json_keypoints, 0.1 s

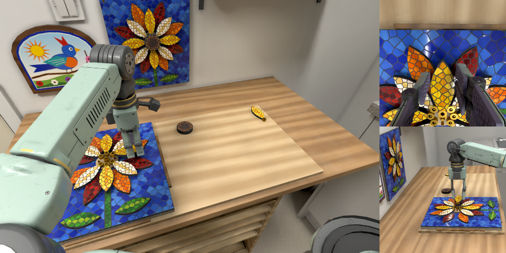R 675 205 71, 0 0 -100, -100 0 0, 36. Base. Camera 243 180 485, 72 -24 -65, -31 -95 1
{"arm": {"points": [674.6, 205.0, 190.8, 703.1, 204.8, 71.0, 647.2, 205.0, 70.7]}, "base": [0.0, 0.0, 0.000]}

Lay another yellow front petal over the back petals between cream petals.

{"arm": {"points": [674.8, 206.1, 185.1, 700.1, 204.7, 65.2, 650.1, 205.3, 65.0]}, "base": [-0.2, 0.0, 0.000]}
